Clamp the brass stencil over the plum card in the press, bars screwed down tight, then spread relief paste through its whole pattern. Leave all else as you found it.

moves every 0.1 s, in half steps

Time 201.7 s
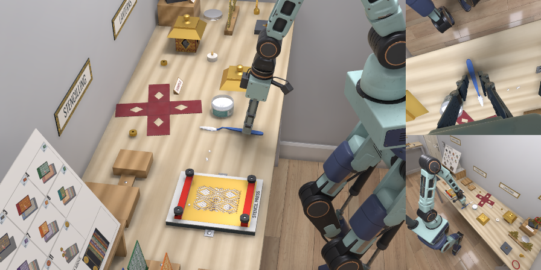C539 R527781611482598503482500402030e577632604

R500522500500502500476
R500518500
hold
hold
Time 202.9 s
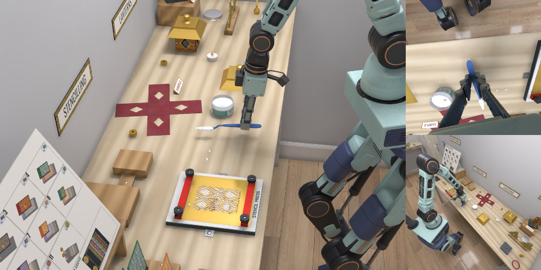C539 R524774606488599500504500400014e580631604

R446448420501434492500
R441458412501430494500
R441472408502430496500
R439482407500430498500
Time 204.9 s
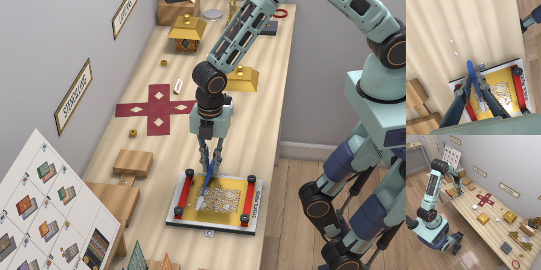C539 R499778563500600500596500473014e557649593

R514500496506496497500
R512502497504496500500
R512502499504494500500
R514500498506494497500
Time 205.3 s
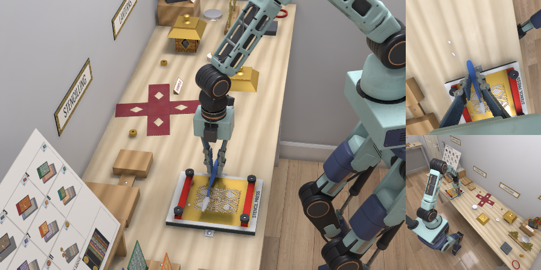C539 R502778562501600504597500477014e558648591

R514500496506496497500
R512500497504496500500
R512500497504496500500
R512500497504496500500
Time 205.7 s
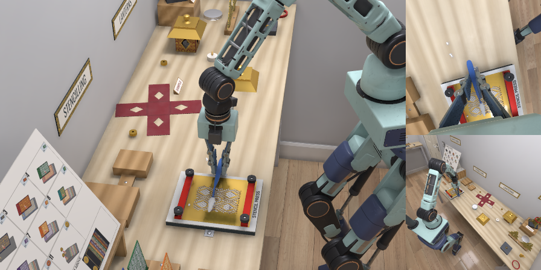C539 R505778562502600507598500480014e559648589

R512502497506494499500
R514500496506494499500
R514500496504496498500
R512500497504496498500
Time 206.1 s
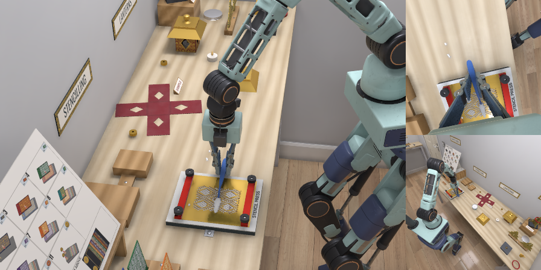C539 R508778561502599511599500484014e560647587

R512502497504494500500
R514502496506494499500
R514500496506496499500
R512500497504496500500
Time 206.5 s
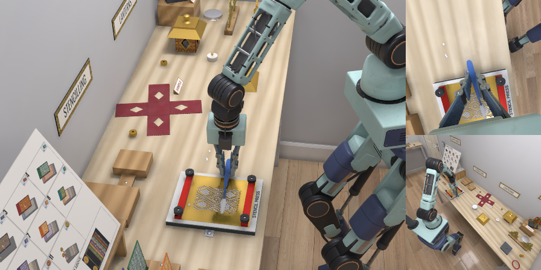C539 R511778560502599515599500487014e561647585

R512502497504496500500
R514502496504496500500
R514502496506496499500
R514500496506494499500
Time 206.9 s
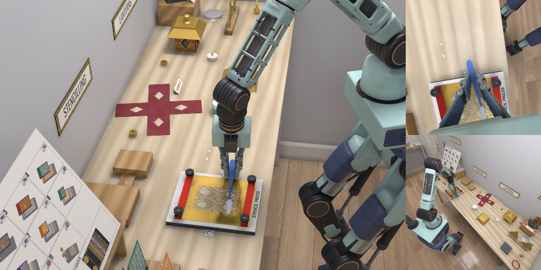C539 R514778560502598518600500491014e562647583

R512500497504494500500
R512500497504496500500
R510500497504496500500
R508500497506496499500
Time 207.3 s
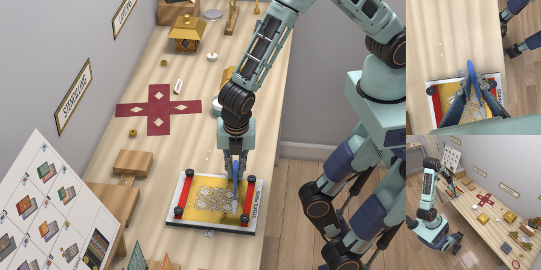C539 R516778559501598521600500494014e563646581

R506500497
R502498500502502500500
R500480502502508500500
R501464510500518500500
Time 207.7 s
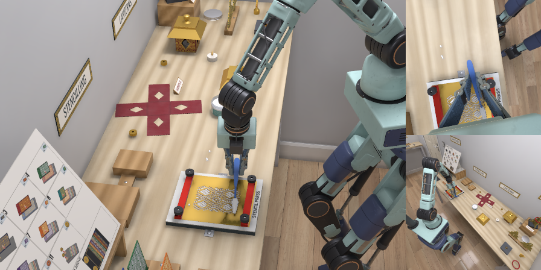C539 R516776559502597523600500491014e564646580

R509464539498540500500
R514474571496564500500
R519488596496582500500
R523498608498590500500
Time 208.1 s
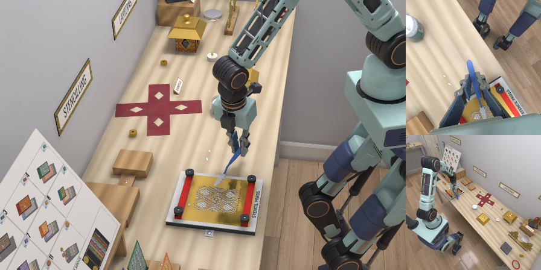C539 R520771576512598517582500443014e568641588

R523506612498594500500
R521510612498594502500
R522516614498596502500
R521522608500594504500
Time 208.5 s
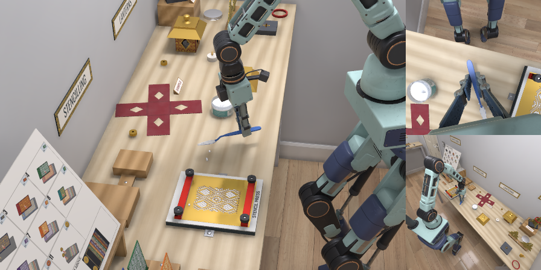C539 R524774600518598504524499403014e568638599

R518532586500580502500
R514542565502568502500
R506542534502540502500
R503534510502514502500
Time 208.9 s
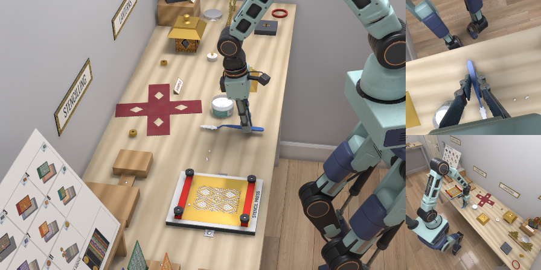C539 R526782612517598497482500402014e564641605

R500518500
R500506500500500500500
hold
hold
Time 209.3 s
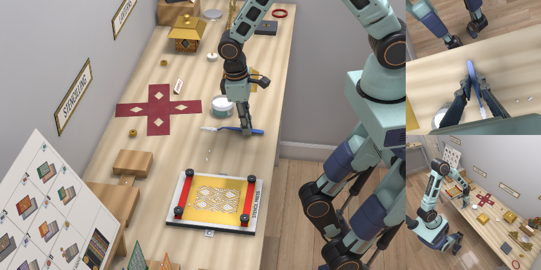C539 R526784612517599497482500402014e563642605

R500500498500500500518
hold
R500500500
hold
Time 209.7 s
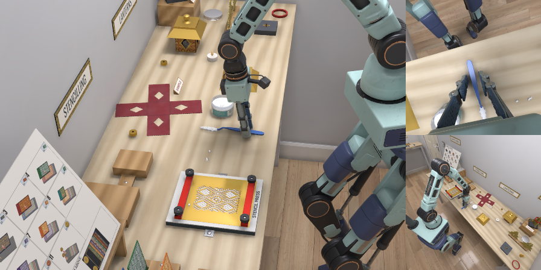C539 R526784612517599497482500402032e563642605

R500496500500500500503
R500478500500500502500
R500456500500500504517
R502428500501500508500
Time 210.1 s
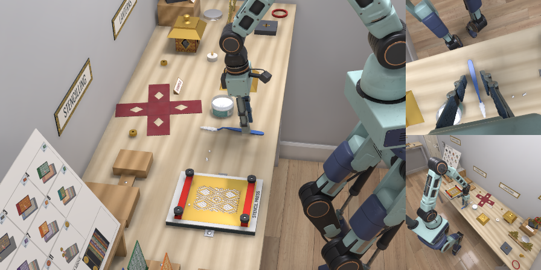C539 R526777612514599497481500402046e567639605

R504406500504500514519
R508400499504500516500
R510404497504500516500
R508428499501500512500
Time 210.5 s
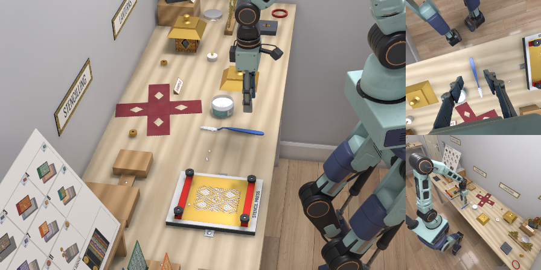C539 R528756611502600500481500402060e588627604

R506448499501500508500
R502476500
hold
R498500500
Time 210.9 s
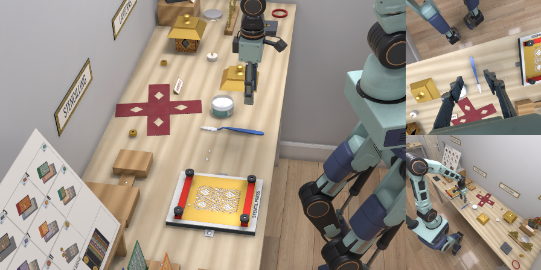C539 R528751611500600500481500402060e595625605

R500500500
hold
hold
hold
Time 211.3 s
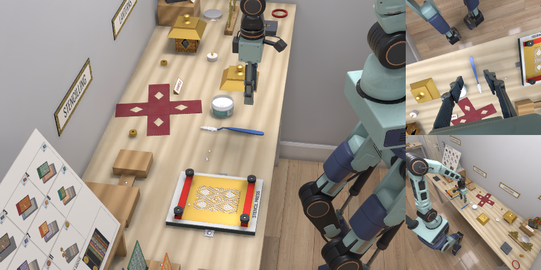C539 R528751611500600500481500402060e595625605

hold
hold
hold
hold
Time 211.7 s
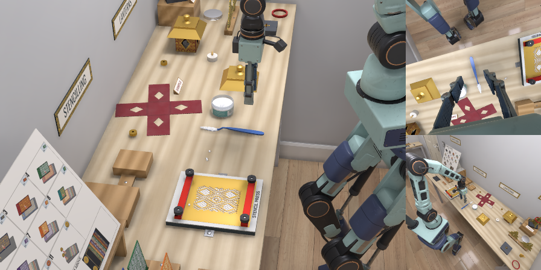C539 R528751611500600500481500402060e595625605

hold
hold
hold
hold
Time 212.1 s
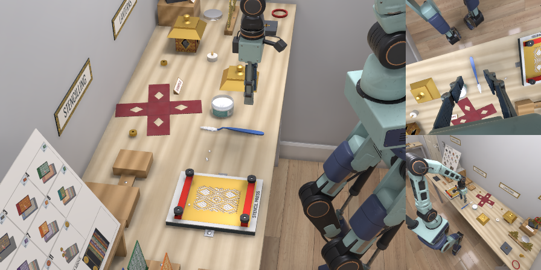C539 R528751611500600500481500402060e595625605

done
